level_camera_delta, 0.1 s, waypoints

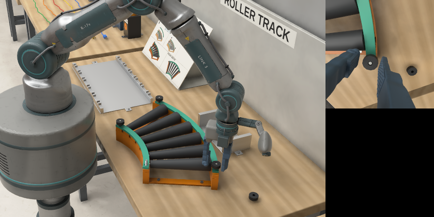R 209 903 1134, 0 100 0, 95 0 -32, 41. Base. Camera 1838, 1 52 85, 100 -3 0

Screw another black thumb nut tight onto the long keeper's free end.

R497500516501391500500 B500499500
